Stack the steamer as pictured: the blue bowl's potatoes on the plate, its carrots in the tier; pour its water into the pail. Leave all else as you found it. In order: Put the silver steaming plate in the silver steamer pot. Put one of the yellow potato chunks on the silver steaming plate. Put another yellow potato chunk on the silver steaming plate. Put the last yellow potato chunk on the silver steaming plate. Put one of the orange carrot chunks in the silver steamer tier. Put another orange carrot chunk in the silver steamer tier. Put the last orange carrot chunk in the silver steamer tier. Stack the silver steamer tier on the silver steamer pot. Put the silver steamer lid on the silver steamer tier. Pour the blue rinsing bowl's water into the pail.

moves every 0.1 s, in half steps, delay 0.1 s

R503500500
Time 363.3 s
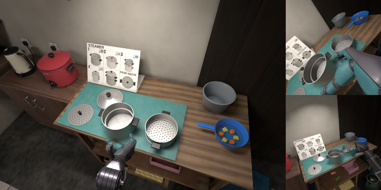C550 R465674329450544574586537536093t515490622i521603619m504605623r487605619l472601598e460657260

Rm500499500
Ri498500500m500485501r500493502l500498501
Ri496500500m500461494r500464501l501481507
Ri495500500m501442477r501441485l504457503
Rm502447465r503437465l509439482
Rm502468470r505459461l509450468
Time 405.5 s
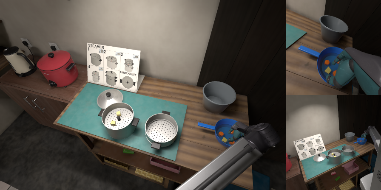C550 R601699340468595496543519588018t515521622i515574623m506536587r491532578l482532570e587647303

hold
R503524507
R505548513
R507564515499500502500
R505566513t500502500i500499500
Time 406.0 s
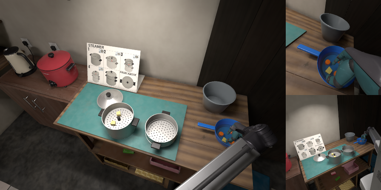C550 R601704341467594496543519588018t515521622i515574623m506536587r491532578l482532570e587652304

R504558508t500505500i500496500
R502542504t500508500i500492500
R500524500t500511500i500490499
R500506500t500505500i500494499
Rt501505498i501495499m500500499r500499498l501500499
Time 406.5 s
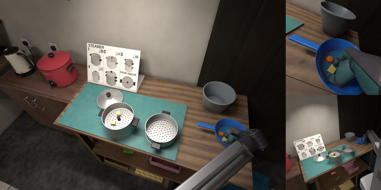C550 R602718343467594495543520588008t515528622i515567623m506536587r491532578l482532570e589663307

Rt501510496i501489498m500498496r500499496l501499496
Rt502515495i502485497
Rm500498496r500499496l502499496
R500496500m500498496r500499496l502500496
R500472500m500498496r500499496l502500496
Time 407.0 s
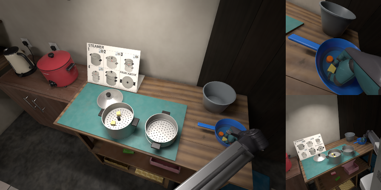C550 R602718343467594495543520588004t515530621i515565623m506534583r492531575l483531566e589663306

R499444502501502498500i502485497m500499496r500499496l501499496
R490416503506506495500m500499496r500499496l500499496
R479402505511510491500m500499496r500499496l500499496
R464402509516516487500m500499496r500499496
R451410514519520484500m501499496r500499496l500500498
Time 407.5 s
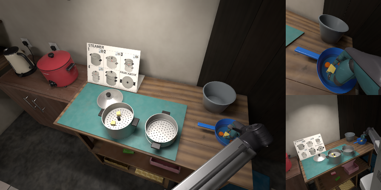C550 R600701344471596501548514587003t515530622i515564623m506532577r492529570l483530560e583649305

R438426518520522482500m500500496r500500496l500501498
R430440519523524482500
R426450521524524480500
R422458523522522479500m500500497r500500497
R418468523521522481500
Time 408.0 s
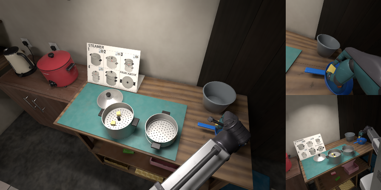C550 R584681349490597524565488575003t515529622i515564622m507532572r492529565l483531556e554638300

R414474525523522482500
R407478527523522482500
R399480529521522481500
R394484528518520481500
R393488530516516484500
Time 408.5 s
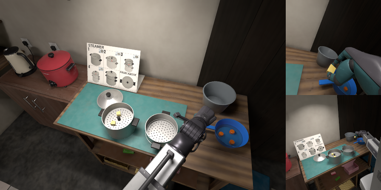C550 R560673356514590542574462555003t515529622i515564622m507532570r492529564l483531556e518641299

R394492528512510489500
R394496528509506494500
R396498527504502498500
R398500526499498502500
R399502525494492505500
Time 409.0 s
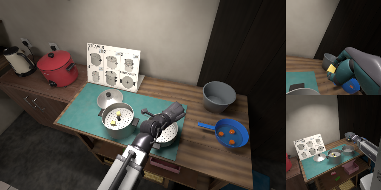C550 R531671364527583549575450544003t515529622i515564622m507532570r492529564l483531556e487644303

R398506523490488507500
R399508522486484512500
R399508522484478516500
R402510521481476516500
R405512521479474519500
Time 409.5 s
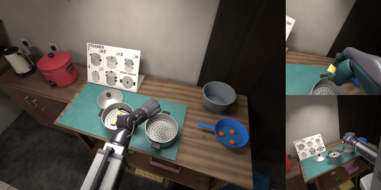C550 R502672370515589543572460557003t515529622i515564622m507532570r492529564l483531556e470641307

R409512519478472521500
R412514517478472521500
R410516517478472521500
R410518517481474521500
R408522516481474521500
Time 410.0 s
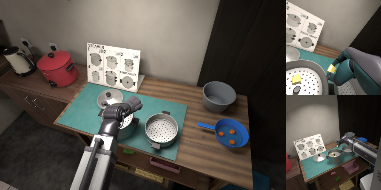C550 R475677374491596525560485578003t515529622i515564622m507532570r492529564l483531556e460636314

R405528516482474519500
R405534514484478516500
R410542513488484514500
R438556508493490510500
R470564504495494507500t501511497i501490498
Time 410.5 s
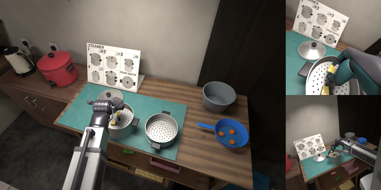C550 R448686377474596507545505589003t515529622i515564622m507532570r492529564l483531556e450638323

R492552501t500504499i500497499r500500499
R502534501t500499500i500501500r499500500
R503516500r499500500
Ri500501500r500500499
Rt500499500i500501500r500500499
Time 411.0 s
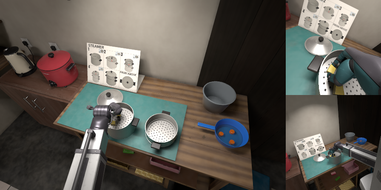C550 R443697378472596505542508590006t515527622i515565623m507532570r492528565l483531556e448648324

Rt500497500i499503500
Rt500493500i499508500m500500504r500500503l500500502
Ri500508500m500501507r500499505l500500508
R504500501t500496500m500500509r500502509l500499508
R506500502i500502500m500503510l500500506
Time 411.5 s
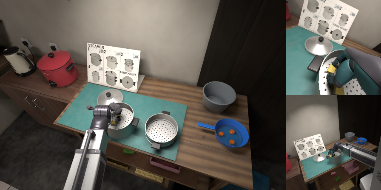C550 R443697378472596505542508590015t515522622i515572623m507532573r492528567l483531558e448648324

Rm500502506r500501504l500500505
Rm500502505r499501503l500500504
Rm499501503r499501503l500501503
Rm499501503l500501502
R504490498501502498500m500501503r500501502l500501502
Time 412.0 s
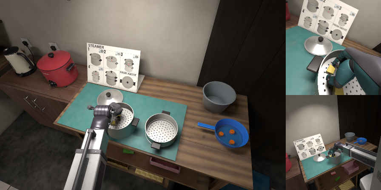C550 R444697378472596505542508590018t514521622i515574623m507535583r491530576l482531567e448648324

R506476499503504500500m500501503l500501502
R520460499505512496500m500501502l500501502
R541444497510520493500l500501502
R559444495514524490500
R572456495518528488500
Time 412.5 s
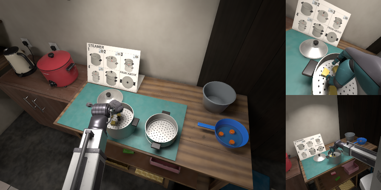C550 R448689378476596511550503587019t514521622i515574623m506536587r491531578l482532569e448642322

R577470495519530487500l500500501
R578480494519528487500
R578486494522528486500
R578492494522528486500
R575496494522528486500
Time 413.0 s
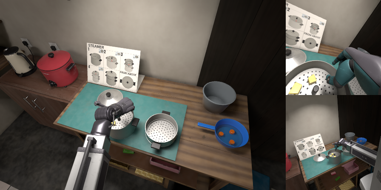C550 R469681377492594533570482569019t514521622i515574623m506536587r491531578l482532570e453641315

R578498494524528487500
R579500492525526488500
R579504492524526490500
R579506492524528490500
R585508491526528491500
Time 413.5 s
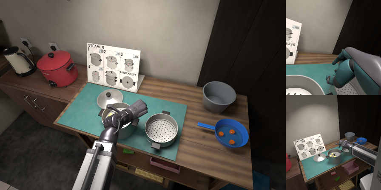C550 R490680376512585552581462544019t514521622i515574623m506536587r491531578l482532570e459648311

R590510490526528494500
R596512489524530497500
R599514489523530499500
R604514488522530503500
R609516484520528507500
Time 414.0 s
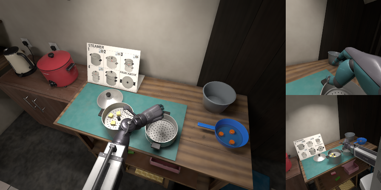C550 R514682374530571564587452512019t514521622i515574623m506536587r491531578l482532570e470658312

R611516485515528510500
R611518485510526514500
R609518484505526518500
R611518481501526520500
R610518480497524522500
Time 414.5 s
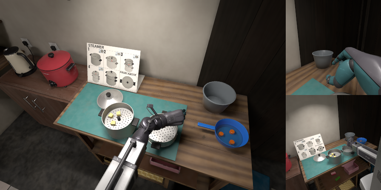C550 R543686370538567563591463485019t514521622i515574623m506536587r491531578l482532570e489661317

R609518481493524524500
R606518482489524526500
R607520480487524525500
R608518478485524524500
R604520478484524523500
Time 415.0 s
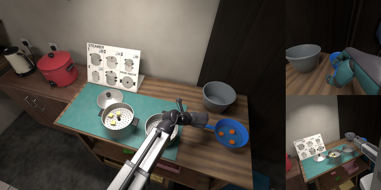C550 R572691364534580550592482466019t514521622i515574623m506536587r491531578l482532570e515656325

R604522478485526521500
R601520478487526515500
R591520479489526512500
R572516482493522507500
R548512487496514502500
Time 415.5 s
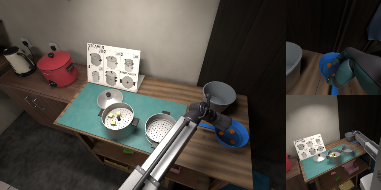C550 R599697358529590532584492447019t514521622i515574623m506536587r491531578l482532570e543654335

R526506491500508500500
R511502495500504500500
R503500500
hold
hold
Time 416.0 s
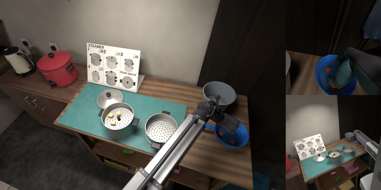C550 R606699356530591529580493441019t514521622i515574623m506536587r491531578l482532570e550655337

hold
hold
R498500499
hold
hold
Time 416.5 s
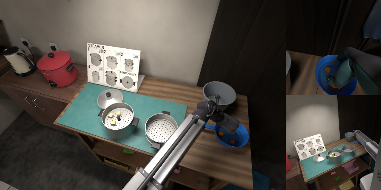C550 R606699356530591529580492441019t514521622i515574623m506536587r491531578l482532570e550655337

hold
R520508497
R539520493
R545540492
R540560492
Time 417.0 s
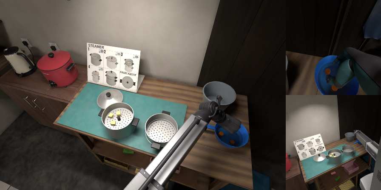C550 R610701355530591529580492441019t514521622i515574623m506536587r491531578l482532570e554657337

R526566494
R511560498t500502500i500494500
R503546500t501506500i501491499
R500532500t501509500
R500516500t500511500i500494500
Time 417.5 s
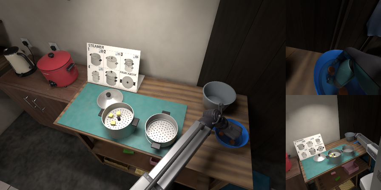C550 R616716354530591529580492441015t515522622i515569623m506536587r491531578l482532570e559671336

Rt500510500i500498500
Rt500501499i500502500
R501502498t500509497i501493499m500499498r500499498l501500499
Rt501513496i502487498m500498496r500499496l502499496
Rt500509498i501491499m500498496
